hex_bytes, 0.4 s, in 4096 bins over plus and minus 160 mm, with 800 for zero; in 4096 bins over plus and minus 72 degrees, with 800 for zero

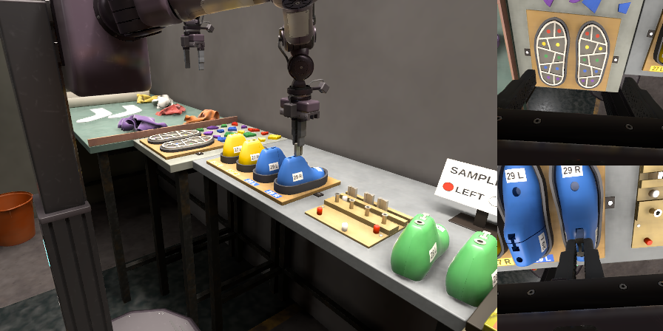R 143 276 932, 3 100 1, 59 -1 -81, 9. L -222 102 1426, 0 100 0, 59 0 -81, 110. Base. Camera 430, 0 35 94, 100 0 0

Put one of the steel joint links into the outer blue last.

8028057817F8803800FFF80E803805800800800000800800800
